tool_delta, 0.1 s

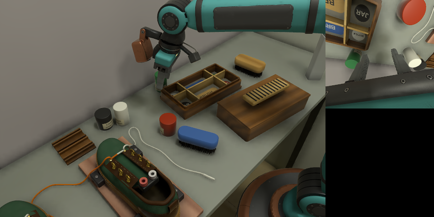R -20 502 696, -20 98 6, -36 -2 -93, 52. Camera 629, -3 67 74, 100 4 0

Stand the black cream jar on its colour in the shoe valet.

R432560514484481451528
